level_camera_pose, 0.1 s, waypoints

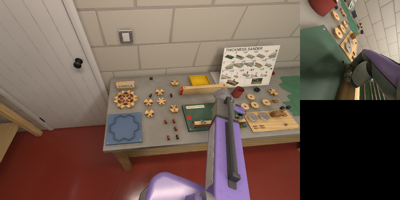R 546 782 441, 13 91 -38, 99 -13 4, 0, tips 16 35 121, 16 62 122, 7 33 79, -8 30 71, -17 30 62. Base. Camera 826, 0 80 60, 100 0 0
R636696360513591462599487504000t500500500i500500500m500500500r500500500l500500500 B500500500

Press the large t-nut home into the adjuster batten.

R636695360524590463597476504000t501515494i501490497m500499495r500499495l501500496 B500499499
